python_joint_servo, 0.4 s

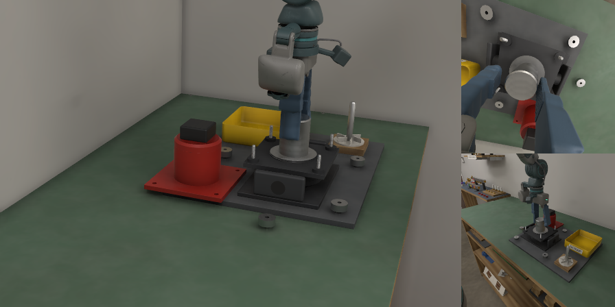R joints -13 38 101 0 41 -4, 576 130 111, 0 0 -100, -29 96 0, 64. Torso joints 256. Camera 40 1086 488, 53 -77 -36, -82 -58 4
arm.servo_j([-0.234, 0.663, 1.759, 0.001, 0.718, -0.065])
arm.gripper.move(0.064)
torso.move(0.256)

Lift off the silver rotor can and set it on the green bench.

arm.servo_j([-0.230, 0.664, 1.759, 0.001, 0.718, -0.068])
arm.gripper.move(0.023)
